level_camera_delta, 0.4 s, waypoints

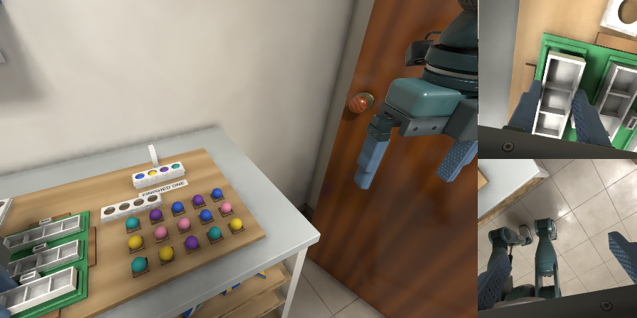R 222 193 235, 0 100 0, 99 0 12, 110. L -370 390 163, -1 100 0, -45 0 89, 35. Base. Camera 449, 0 58 81, 100 0 0

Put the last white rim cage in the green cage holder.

R500500501 L500512498500500500498 B500500500
